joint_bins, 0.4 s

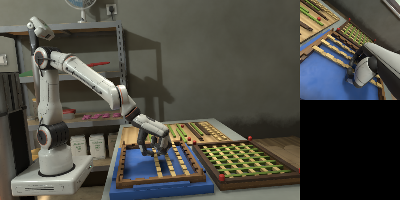R joints 28 -1 121 27 40 -69, 551 -152 805, 0 2 -100, 100 9 0, 0, tips 24 51 155, 26 80 157, 9 64 89, -14 61 80, -31 60 72. Torso joints 291. Base. Camera 593 -1077 1171, -6 99 -14, 100 5 -6

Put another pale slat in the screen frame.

128 127 128 127 129 129 10 128 124 128 127 132 128 128 128 128 128 128 128 128 128 128 128 128 128 128
